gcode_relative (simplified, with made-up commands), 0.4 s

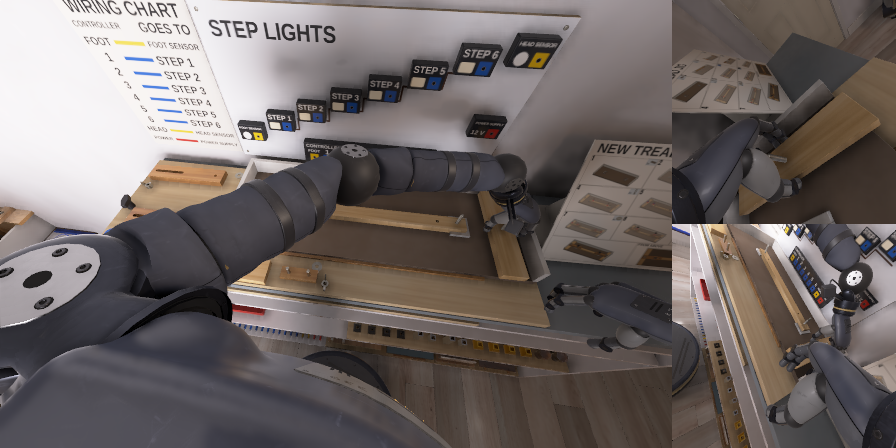R 396 -314 993, 0 -1 -100, 53 85 0, 60, tips 15 9 124, 24 84 125, 6 84 125, -10 40 66, -21 39 60. L 610 -200 935, 13 4 -99, -31 95 0, 53, tips 16 -13 125, 24 -81 125, 7 -81 125, -10 -43 56, -22 -41 51. Base. Head 26 56. Camera 114 31 1469, 50 25 -83, 44 -90 0

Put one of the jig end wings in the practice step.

T1 G91 G1 X0.0 Y0.0 Z0.0 A0.0 B0.0 C0.0 S59.9
T2 G91 G1 X6.4 Y2.2 Z-8.8 A-0.4 B-0.7 C-1.0 S37.6
